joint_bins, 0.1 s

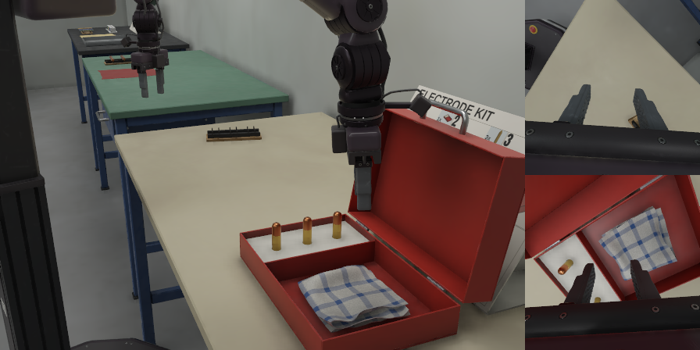R joints 56 97 -92 79 -51 10 -64, 292 -651 986, 7 -2 -100, -64 -77 -3, 45. L joints 84 70 -115 108 -60 -11 56, 383 337 970, 0 0 -100, 94 35 0, 55. Torso joints 915. Base. Camera -304 -1238 1333, 53 77 -35, 82 -57 -1

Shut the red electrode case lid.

134 131 137 129 118 127 156 105 128 128 128 128 128 128 128 127 128 128 128 128
